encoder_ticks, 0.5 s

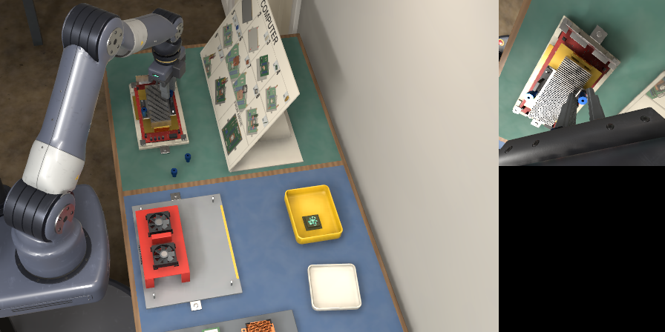R joints -53 49 72 0 59 -90, 375 425 878, 0 0 -100, 60 80 0, 20. Torso joints 484. Base. Camera 236 -845 2269, 17 57 -80, 98 -21 6
1441,2606,2869,2048,2716,1029,20,484,0,0,2048

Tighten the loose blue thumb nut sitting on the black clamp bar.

1443,2612,2855,2049,2728,1546,10,484,0,0,2048
